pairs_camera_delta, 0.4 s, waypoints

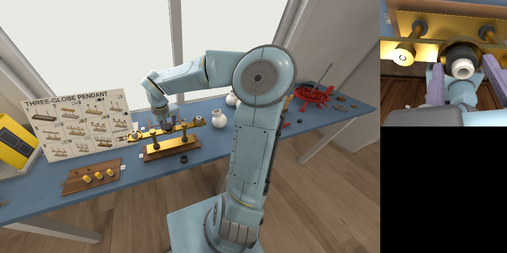R -118 2 572, 0 73 69, 81 -40 42, 48. Base. Camera 1429, 0 -72 -69

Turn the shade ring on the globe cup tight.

position x=+15 y=+7 z=-7 rotation rx=+0.0 ry=-33.2 rz=-31.6 | base forward=+0 left=+0 turn_left=+0.0
